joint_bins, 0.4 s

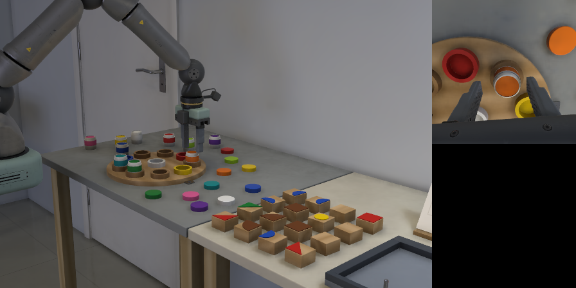R joints 23 39 -4 96 3 45 -28, 538 -235 74, 0 0 -100, 0 -100 0, 58. Torso joints 526. Camera -478 -1511 522, 63 73 -26, 75 -66 0

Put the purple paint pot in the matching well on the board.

107 143 129 89 127 151 151 134 128
